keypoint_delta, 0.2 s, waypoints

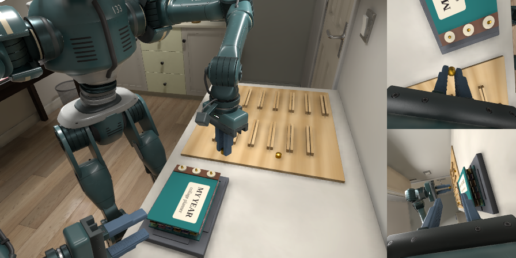R -123 417 304, 77 14 63, -7 99 -14, 40. L 54 427 536, 0 100 0, -61 0 79, 15. Base. Camera 521, -3 56 83, 100 6 0

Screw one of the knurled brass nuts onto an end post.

R500500500 L463503454507500485492500512 B500500500
